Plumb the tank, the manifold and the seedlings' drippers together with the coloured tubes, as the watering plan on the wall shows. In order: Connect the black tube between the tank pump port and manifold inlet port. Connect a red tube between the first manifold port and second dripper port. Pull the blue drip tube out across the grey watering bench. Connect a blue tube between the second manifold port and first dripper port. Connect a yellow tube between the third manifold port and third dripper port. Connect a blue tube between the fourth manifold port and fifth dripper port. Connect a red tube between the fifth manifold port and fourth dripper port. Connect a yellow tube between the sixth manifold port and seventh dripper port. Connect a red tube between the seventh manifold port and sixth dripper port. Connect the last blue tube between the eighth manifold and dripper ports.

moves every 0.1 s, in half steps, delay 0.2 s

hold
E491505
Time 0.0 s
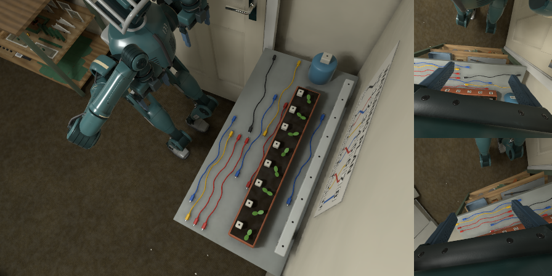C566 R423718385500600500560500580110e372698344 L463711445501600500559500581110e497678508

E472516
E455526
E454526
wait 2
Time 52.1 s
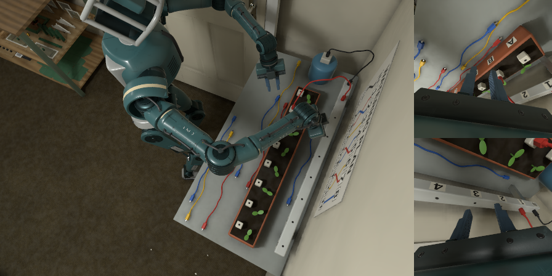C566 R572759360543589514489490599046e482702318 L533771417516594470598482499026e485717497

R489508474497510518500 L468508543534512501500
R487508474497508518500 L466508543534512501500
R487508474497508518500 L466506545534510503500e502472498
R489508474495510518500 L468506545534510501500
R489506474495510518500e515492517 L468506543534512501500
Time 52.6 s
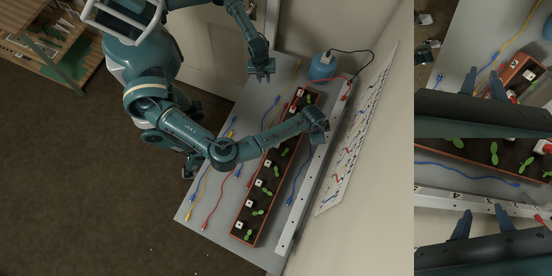C566 R568761353528596508498492600046e484701321 L524774430515599500597485482026e485711498

R489506474497508518500 L468504543534512501500
R487506474497508518500 L468504543534510501500
R487508476497508518500 L470504543534510501500
R489506478497508518500 L472504541532512501500
R491506480497508516500 L473502535528510501500
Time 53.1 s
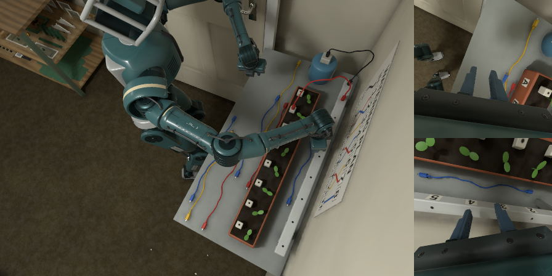C566 R565763346511599503508496600046e487701325 L515775442517594530595493469026e486705496

R493504484496506510500 L481502525520506501500
R496502490498504506500 L489500516512504502500
R498502496 L494500508506502500500
hold
hold
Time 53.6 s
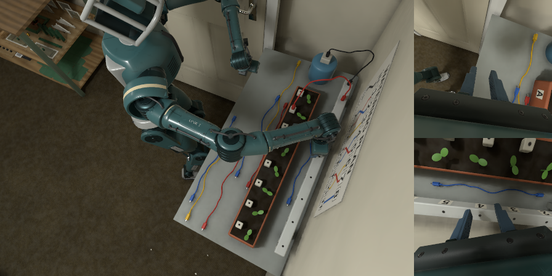C566 R563764342501600501514499599046e489702329 L510775450519587546592500461026e486703494

hold
hold
hold
R500502500
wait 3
B501502497
B505507487
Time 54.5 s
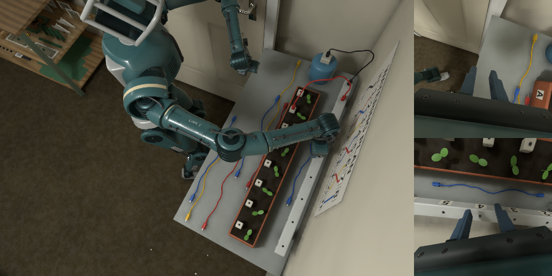C566 R563764342501600501514499599046e489702329 L510775450520586546592500461026e486703494

B509514473
B512519466
B511518469
L500500500 B507511481
hold
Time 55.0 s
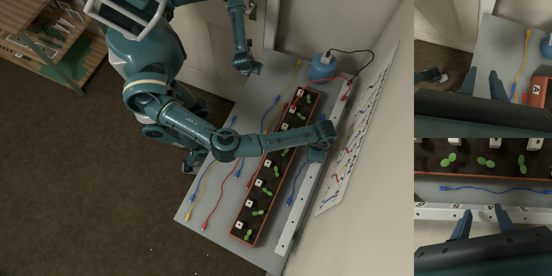C566 R559764336501600500523499597046e484702329 L516776448524587544588500453026e496703494

hold
hold
hold
hold
hold
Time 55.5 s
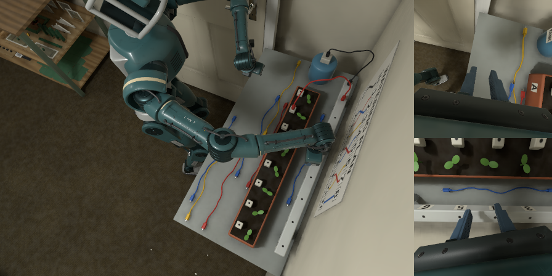C566 R558764335501600501524499597046e483702329 L516775447524586544588500452026e497703494

R500502500500500500540
R498512500500500498540
R494526499500500498540
R488546498499500496540
R484564498497500494535
R482572501497500494500
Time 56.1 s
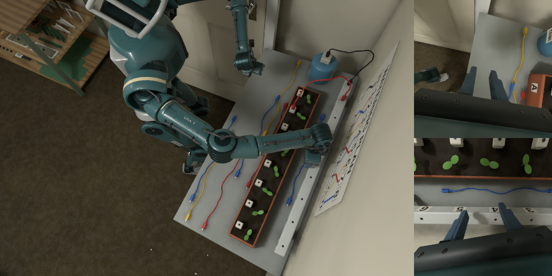C566 R557767335501600500524499597065e483703328 L516775447524587544588500452026e497703494

R484568500499500494500
R488552500499500494500
R492534499
R496516501500500498500
hold
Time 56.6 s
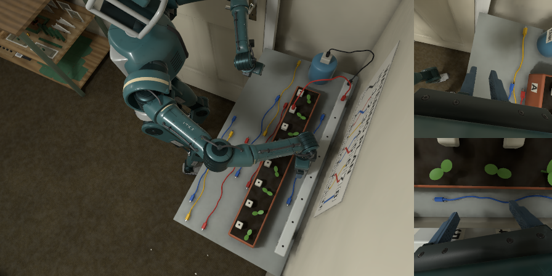C566 R553785335507600498524500597100e478711323 L516775447524587544588500452026e497703494

hold
R504504501499500494487e497494496
R510508503496500486500
R516512502495500477500
R521516505494500469500
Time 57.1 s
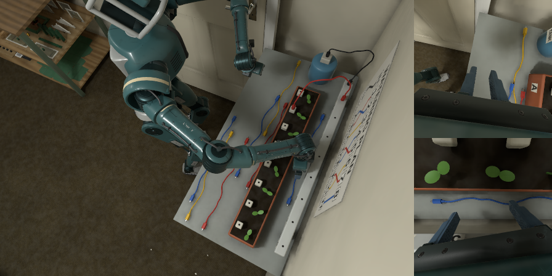C566 R553787335509600498524500597099e478710322 L516776447524587544588500452026e497703494

R523520507491498465500
R523524507493498467500
R519534503497500478500
R512546500499500490500
R506552501500500500500
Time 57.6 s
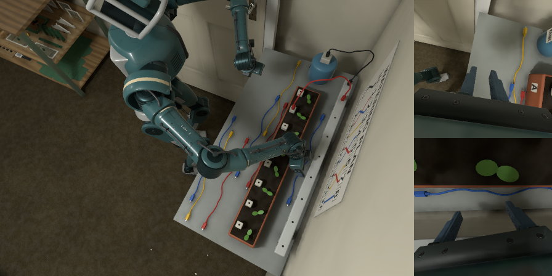C566 R558792336536593492523500597087e473712319 L516775447524587544588500452026e497703494

R500552502501500506500e515520520
R498546502501500510500e522516525
R496540503504500512500
R496528503503500508500
R498516500501500504500
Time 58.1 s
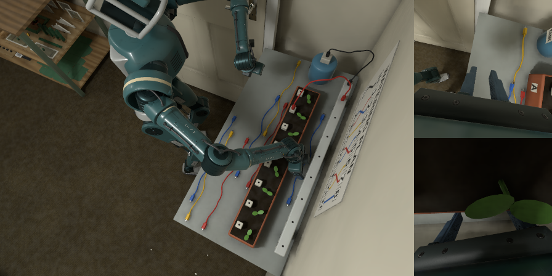C566 R560805337536593491523500597087e477718323 L516775447524586544588500452026e497703494

R500506500
hold
hold
R500506500500500500460
R500506500502500500460
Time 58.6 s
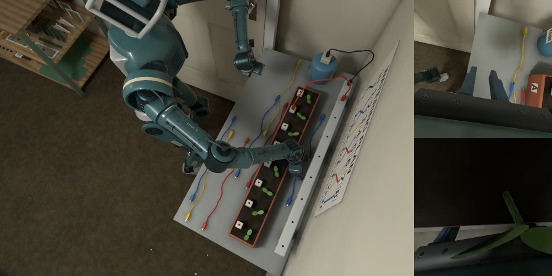C566 R559808337532594492523500597087e479720326 L516775447524586544588500452026e497703494

R500506500502500500460
R500506502500498500460
R501506506502498500460
R501506504502500502460
R501506506502500500460
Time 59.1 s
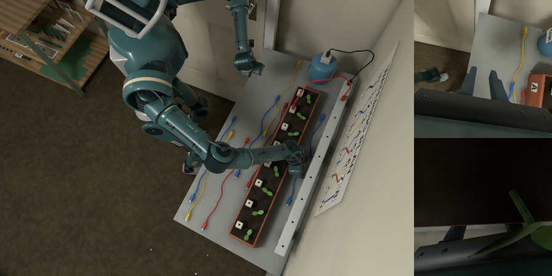C566 R559808336532594492523500597058e479720325 L516775447524586544588500452026e497703494

R501506508500500500490
R501506506500500500490
R501506506502498500490
R500506502502500500490
R500506502500500500493
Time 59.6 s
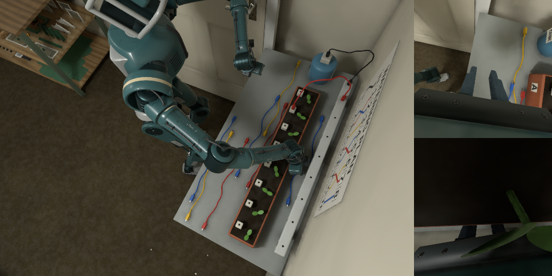C566 R559808336532594492523501597021e479720326 L516775447524586544588500452026e497703494

R501506504500500502494
hold
hold
hold
hold
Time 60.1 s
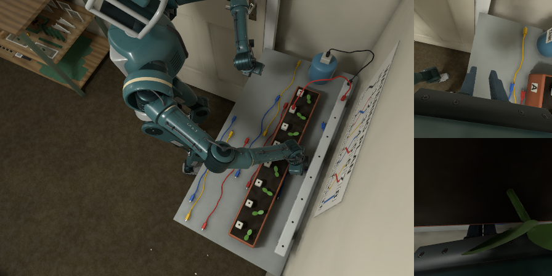C566 R559809336532595492523501597005e479720326 L516775447524586544588500452026e497703494

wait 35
R501500504502500498500
R503492504501500496500
R504476501499500492500
R504458497496500488500
R501448496496500488500
R500444498499498490500
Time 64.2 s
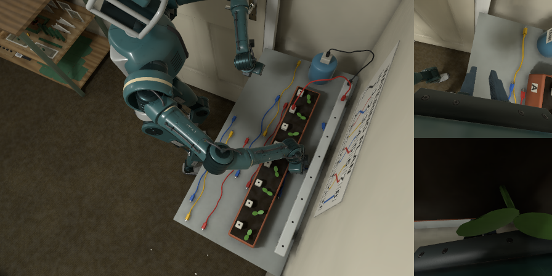C566 R560805337536593492523500597005e478719324 L516775447524587544588500452026e497703494

R498446500497494496500
R496452503494490503500
R495464505493480509500e497476496
R495474505492474513500e509480505
R494480503490470516500
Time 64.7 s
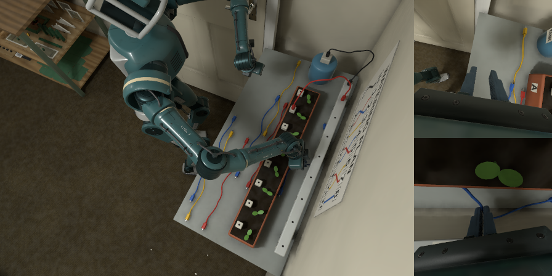C566 R559791337540591491516503599005e473712318 L516775447524586544588500452026e497703494

R494484503490470516500
R494482503490470516500
R494482503490468516500
R495480505490468516500
R495482505488470516500
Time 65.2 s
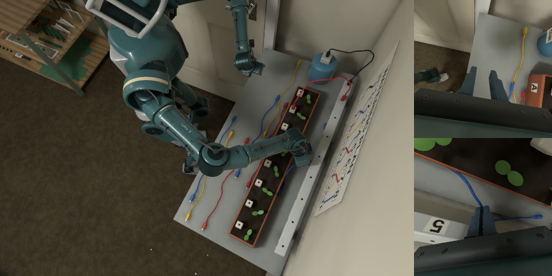C566 R557785338527596492483513598005e476708320 L516775447524586544588500452026e497703494

R494482501488470516500
R494480503490468516500
R496478503490470516500
R496476503488470514500
R494468503487470506500e503476504
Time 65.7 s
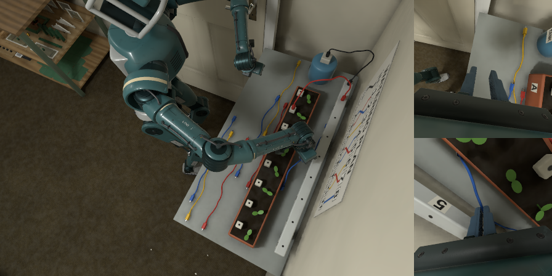C566 R556780339517598489456517588005e478706323 L516775447524586544588500452026e497703494

R494458503486472498500
R495448505485472492500
R495440509486472486500
R495434509486472484500
R497434508485472482500
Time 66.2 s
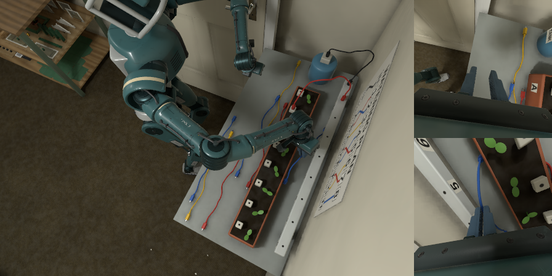C566 R555769340520596481433528569005e478700322 L516775447524586544588500452026e497703494

R497434508485474482500
R493432509486476484500e471472482
R489424508484480486500
R485416506484486486500
R482408504484492486500
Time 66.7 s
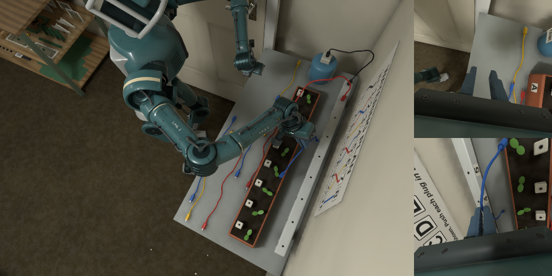C566 R553748343543587474425550544005e468692315 L516776447524587544588500452026e497703494

R478404505484498488500
R478406503486500488500
R480412503486500488500e486472498
R484434502489500493500e490474501
R490458503493500495500e494484501
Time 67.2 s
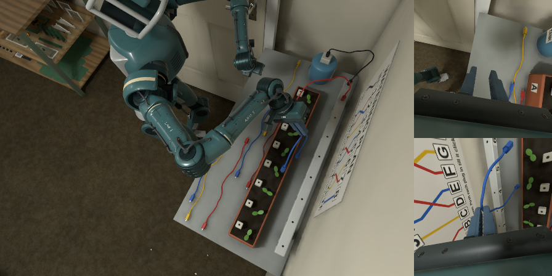C566 R548724344553577466430563533005e464687313 L516775447524587544588500452026e497703494

R496482501
R498494498
hold
hold
hold
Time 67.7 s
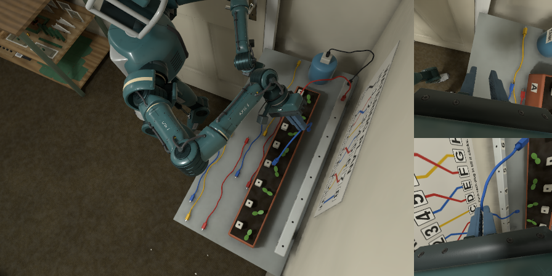C566 R546716344556574462432567531005e462683314 L516775447524586544588500452026e497703494

hold
hold
hold
hold
hold
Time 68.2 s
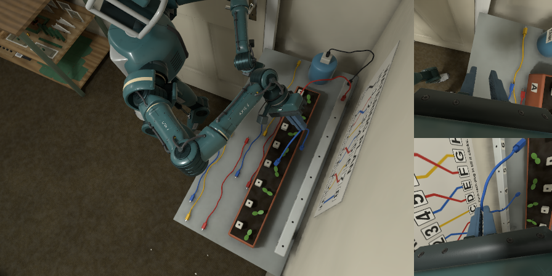C566 R546716344556574462432567531005e462683314 L516775447524586544588500452026e497703494

hold
hold
hold
hold
hold
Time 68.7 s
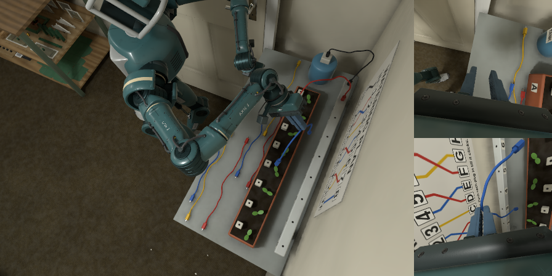C566 R546716344556574462432567531005e462683314 L516775447524586544588500452026e497703494

hold
hold
hold
hold
hold
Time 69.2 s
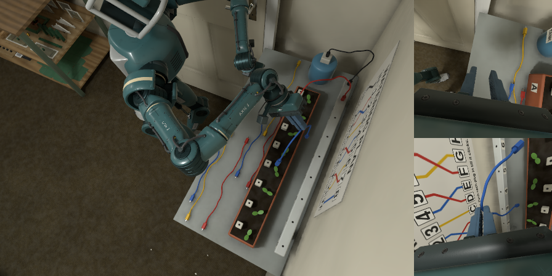C566 R546716344556574462432567531005e462683314 L516775447524586544588500452026e497703494

hold
hold
hold
hold
hold
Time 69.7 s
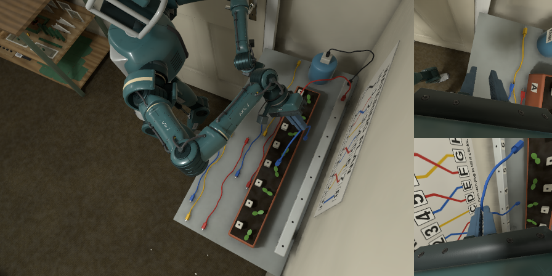C566 R546716344556574462432567531005e462683314 L516775447524586544588500452026e497703494

hold
hold
hold
hold
hold
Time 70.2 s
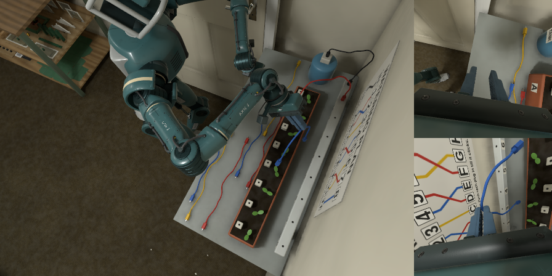C566 R546716344556574462432567531005e462683314 L516775447524586544588500452026e497703494

hold
hold
hold
hold
R501500504
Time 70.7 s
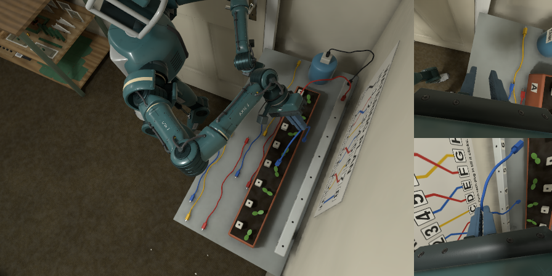C566 R546716344556574462432567531005e462683314 L516775447524586544588500452026e497703494

R501502510 L498500500
R500502516500498502500 L496502503
R499502518 L494502503
R499504524500498502500 L492504503
R500506530501496504500 L492504503
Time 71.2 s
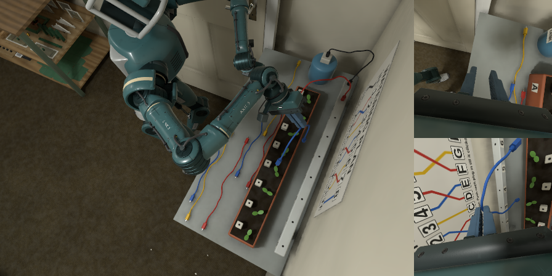C566 R546717347555574463431566530005e463683314 L516776448524586544588500452026e497703494

R501508536501496504500 L491504505
R500508540501496504500 L489504506
R498508547501494506500 L487504506
R499508551503494506500e522486525 L487504506
R500508555503494506500 L485506508
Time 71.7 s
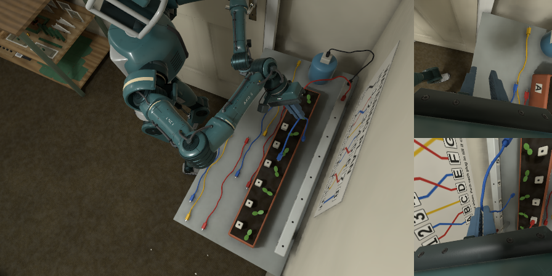C566 R546719358554577466427563527005e469681320 L513777449524587544588500452026e497704495

R500508559503494506500 L483506508
R499510563501494506500 L483506506
R499512563501494506500 L485506506
R501512563503492506500 L485506508
R500510561503492506500 L485506508
